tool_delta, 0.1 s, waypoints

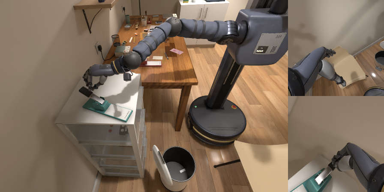R -257 397 457, -57 81 -13, -80 -58 -11, 0, tips 15 40 123, 22 50 126, 4 49 125, -13 51 122, -28 86 109. L 588 230 426, 0 100 0, 6 0 100, 96, tips 15 12 123, 21 -106 124, 4 -106 125, -13 -107 122, -28 -104 102. Camera 1416, -4 71 70, 100 5 0

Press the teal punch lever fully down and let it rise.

R487524506499500502500t501504499i499498499m500500500r500500500l500499500 L500500500
